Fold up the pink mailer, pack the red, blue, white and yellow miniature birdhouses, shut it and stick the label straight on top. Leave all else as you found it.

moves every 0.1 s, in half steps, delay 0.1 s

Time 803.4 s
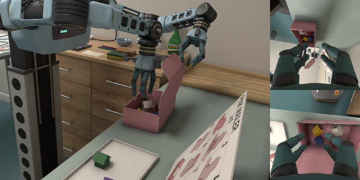C523 R511598480495599484538517591050t518467631i519533631m481533631r481467631e455525442 L556577517466578447591513460033t518524631i519475631m481476631r481524631e520558593

R471460411534444482500t500505500i500495500r500505500
R470456405537438480500t500505500i500495500m500495500r500506500e388506390
R471456406537436480500t500502500i500498500m500498500r500502500e387512407
R476458410535436481500t500504499i500494499m500494499r500507498
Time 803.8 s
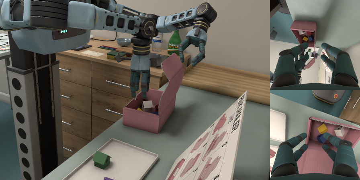C523 R507593469505600500514500599039t518473631i519528631m481528631r481472631e442524427 L556577517466578447591513460033t518524631i519475631m481476631r481524631e520558593

R485460416534434479500t500502500i500497500m500498500r500502500
R499464423530436477500t500504499i500494499m500494499r500507498
R513468433528436474500t500499500i500501500m500501500r500499500
R526472442524438472500t500499500i500501500m500500501r500499500
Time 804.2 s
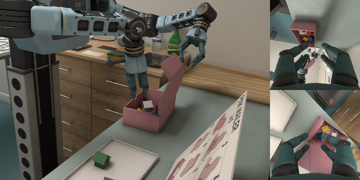C523 R505585454514596526471479593030t518477631i519523631m481523630r481478630e424530415 L556577517466578447591513460033t518524631i519475631m481476631r481524631e520558593

R538476453520438469500t500499501
R547476459518440466500e528524510
R553478464518440466500e541520521
R556478465517440464500e555516528
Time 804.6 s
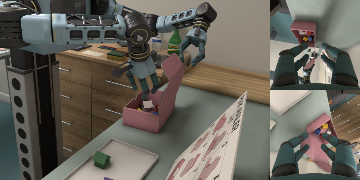C523 R512581446517588543437476574032t518476631i519524631m481524631r481476631e427534416 L556577517466578447591513460033t518524631i519475631m481476631r481524631e520558594

R557478467517440464500
R554478469517444467500
R537484480512460475500
R518492491
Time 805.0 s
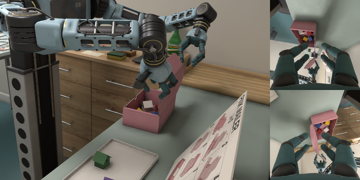C523 R521578441516581556415483549032t518476631i519524631m481524631r481476631e435536421 L556577517466578447591513460033t518524631i519475631m481476631r481524631e520558594

hold
hold
hold
R498500501500500500500
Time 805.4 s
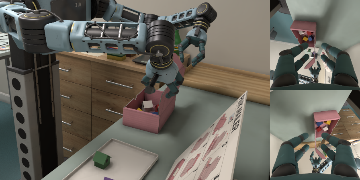C523 R523577440516578560409487540032t518476631i519524631m481524631r481476631e439537423 L556577517466578447591513460033t518524631i519475631m481476631r481524631e520558594

R498500501
hold
hold
hold
